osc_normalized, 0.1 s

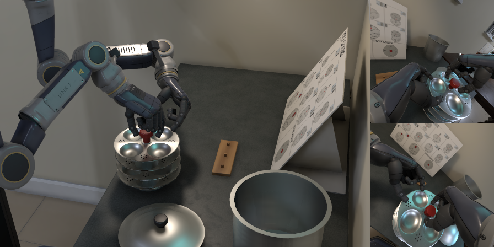R 395 51 149, -1 -1 -100, 100 8 -1, 25, tips 15 19 124, 15 75 126, 6 43 74, -10 40 66, -21 39 59. L 418 122 131, -27 -83 -49, -95 31 0, 34, tips 15 -13 125, 15 -80 125, 7 -44 74, -10 -40 66, -21 -39 60. Base. Camera 719 -976 884, -18 81 -55, 98 20 -3

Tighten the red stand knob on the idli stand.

[-0.001, 0.004, 0.002, 0.000, 0.008, 0.286, 0.48, 0.000, 0.000, 0.000, 0.000, 0.000, 0.000, 0.000, 0.000, 0.000, 0.000, 0.000, 0.000, 0.000, 0.000, 0.000, 0.000, 0.000, 0.000, 0.000, 0.000, 0.000, 0.29, 0.000, 0.000, 0.000, 0.000, 0.000, 0.000, 0.000, 0.000, 0.000, 0.000, 0.000, 0.000, 0.000, 0.000, 0.000, 0.000, 0.000, 0.000]
